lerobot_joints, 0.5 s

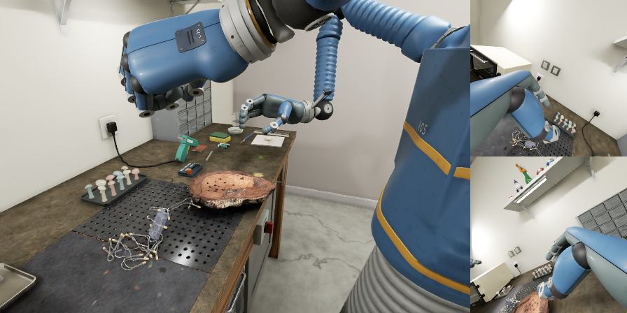R joints 123 31 3 132 -54 79 42, 599 -161 200, 37 88 -31, 90 -26 34, 75, tips 27 21 198, 37 121 200, 7 122 200, -22 122 194. L joints 150 59 33 136 40 52 -24, 675 270 359, 55 -57 -61, -73 -68 -3, 44, tips 27 -22 198, 27 -113 200, 11 -70 120, -18 -64 107. Torso joints 336. Camera 370 699 439, 31 -87 -39, -94 -33 0
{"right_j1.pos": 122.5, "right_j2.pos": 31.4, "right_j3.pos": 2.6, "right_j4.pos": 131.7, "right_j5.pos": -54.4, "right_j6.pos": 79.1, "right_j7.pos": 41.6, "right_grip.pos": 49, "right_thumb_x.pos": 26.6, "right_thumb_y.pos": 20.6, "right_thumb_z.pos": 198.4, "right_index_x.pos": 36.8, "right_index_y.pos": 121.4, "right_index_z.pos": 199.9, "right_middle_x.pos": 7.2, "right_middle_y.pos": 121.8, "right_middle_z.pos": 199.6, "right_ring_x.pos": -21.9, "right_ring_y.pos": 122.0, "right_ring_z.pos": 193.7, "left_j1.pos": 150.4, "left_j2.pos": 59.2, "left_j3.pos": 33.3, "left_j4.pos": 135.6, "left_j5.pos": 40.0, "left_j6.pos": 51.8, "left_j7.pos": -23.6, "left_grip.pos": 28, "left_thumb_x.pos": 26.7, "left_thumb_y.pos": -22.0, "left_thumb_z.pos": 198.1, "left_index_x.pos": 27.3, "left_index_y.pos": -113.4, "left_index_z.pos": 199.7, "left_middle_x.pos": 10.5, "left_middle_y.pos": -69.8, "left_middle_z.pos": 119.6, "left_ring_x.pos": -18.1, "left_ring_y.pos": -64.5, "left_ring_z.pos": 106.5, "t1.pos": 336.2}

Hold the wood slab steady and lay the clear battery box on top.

{"right_j1.pos": 119.3, "right_j2.pos": 28.2, "right_j3.pos": 0.8, "right_j4.pos": 124.6, "right_j5.pos": -66.4, "right_j6.pos": 81.7, "right_j7.pos": 36.5, "right_grip.pos": 40, "right_thumb_x.pos": 26.7, "right_thumb_y.pos": 30.5, "right_thumb_z.pos": 197.8, "right_index_x.pos": 36.8, "right_index_y.pos": 115.1, "right_index_z.pos": 199.4, "right_middle_x.pos": 7.2, "right_middle_y.pos": 116.5, "right_middle_z.pos": 199.1, "right_ring_x.pos": -21.8, "right_ring_y.pos": 117.5, "right_ring_z.pos": 193.7, "left_j1.pos": 149.8, "left_j2.pos": 51.9, "left_j3.pos": 29.5, "left_j4.pos": 133.8, "left_j5.pos": 37.9, "left_j6.pos": 48.0, "left_j7.pos": -38.3, "left_grip.pos": 17, "left_thumb_x.pos": 26.7, "left_thumb_y.pos": -39.2, "left_thumb_z.pos": 197.2, "left_index_x.pos": 28.3, "left_index_y.pos": -103.1, "left_index_z.pos": 198.8, "left_middle_x.pos": 10.5, "left_middle_y.pos": -69.8, "left_middle_z.pos": 118.7, "left_ring_x.pos": -18.1, "left_ring_y.pos": -64.5, "left_ring_z.pos": 105.5, "t1.pos": 335.9}
